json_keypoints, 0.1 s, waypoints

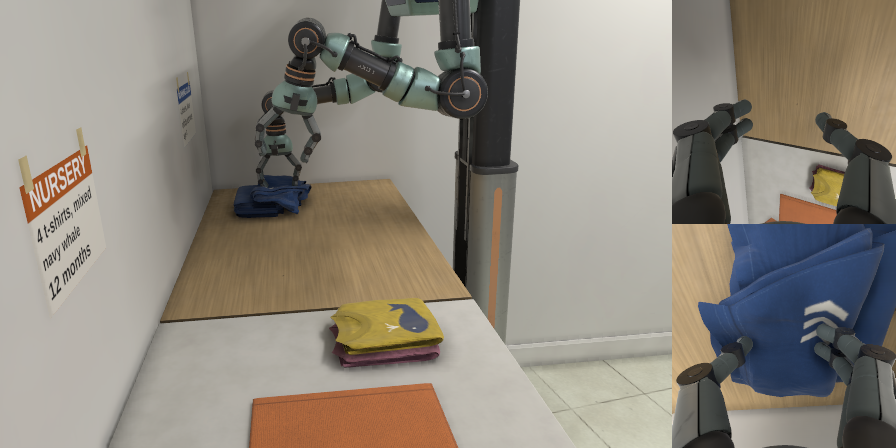R 423 -252 68, 0 0 -100, 100 -3 0, 70, tips 0 -44 146, 12 43 146, -12 43 147. L 397 220 264, 26 -14 -96, -97 1 -26, 71, tips 0 45 146, 12 -43 146, -12 -44 147. Base. Camera 383 1406 518, -7 -94 -33, -100 9 -4
{"right": {"points": [422.6, -252.4, 188.1, 377.6, -251.0, 68.0, 467.8, -253.9, 68.1], "thumb": [0.0, -44.3, 145.7], "index": [11.5, 43.3, 146.0], "middle": [-11.5, 42.8, 146.8]}, "left": {"points": [366.6, 236.6, 378.9, 353.4, 220.2, 252.3, 441.3, 219.5, 276.0], "thumb": [0.0, 44.7, 145.7], "index": [11.5, -43.2, 146.4], "middle": [-11.5, -43.6, 146.6]}, "base": [0.0, 0.0, 0.000]}

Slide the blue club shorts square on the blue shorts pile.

{"right": {"points": [422.6, -252.7, 194.5, 377.3, -251.7, 74.5, 467.8, -253.9, 74.5], "thumb": [0.0, -44.5, 145.8], "index": [11.5, 42.9, 147.2], "middle": [-11.5, 41.5, 146.0]}, "left": {"points": [367.3, 237.6, 379.3, 352.5, 219.8, 253.0, 441.1, 219.3, 275.8], "thumb": [0.0, 45.2, 145.7], "index": [11.5, -43.6, 146.4]}, "base": [0.0, -0.1, 0.000]}
